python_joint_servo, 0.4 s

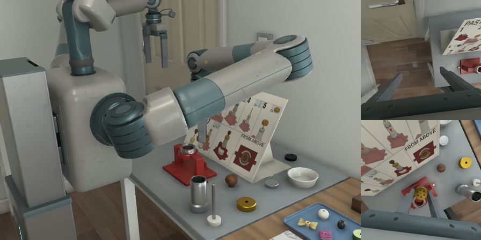R joints 108 19 -97 122 -76 80 -38, 437 -13 144, 0 0 -100, -66 -76 0, 44. L joints 143 60 -123 101 117 -100 36, 517 425 320, 0 0 -100, 0 -100 0, 128. Torso joints 613. Base. Camera -268 -995 651, 50 79 -35, 84 -54 -4
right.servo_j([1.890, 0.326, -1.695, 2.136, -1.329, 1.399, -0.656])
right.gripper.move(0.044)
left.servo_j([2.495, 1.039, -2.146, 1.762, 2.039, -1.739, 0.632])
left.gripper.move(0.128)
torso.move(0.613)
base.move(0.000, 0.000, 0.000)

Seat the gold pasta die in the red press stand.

right.servo_j([1.902, 0.243, -1.669, 2.166, -1.313, 1.383, -0.545])
right.gripper.move(0.034)
